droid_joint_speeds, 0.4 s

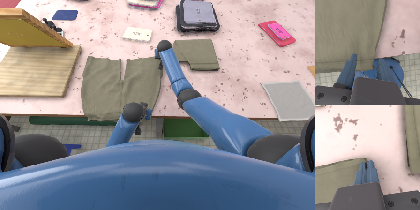R joints -18 41 56 -7 -64 16, 755 -23 33, 54 6 -84, 6 -100 -3, 3. L joints -36 -16 141 -7 -104 15, 338 63 62, 36 -11 -93, -31 -95 0, 42. Torso joints 561. Base. Head 0 66. Camera 90 0 714, 41 0 -91, 0 -100 0

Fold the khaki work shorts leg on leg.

[0.01, 0.06, -0.12, -0.01, 0.11, 0.00, 0.94, 0.00, 0.00, 0.00, 0.00, 0.00, 0.00, 0.55, 0.000, 0.000, 0.000, 0.000, 0.00, 0.00]
